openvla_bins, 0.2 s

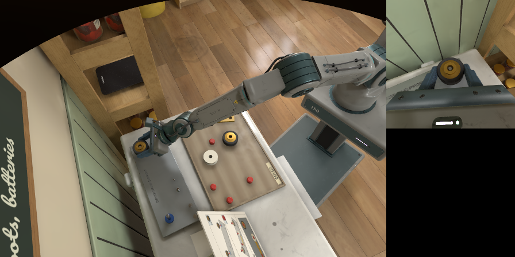R -189 69 977, -74 36 56, -5 -87 50, 57. Base. Camera 919, -8 -50 -86

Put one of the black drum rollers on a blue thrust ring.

128 132 134 128 128 128 109 128 128 128
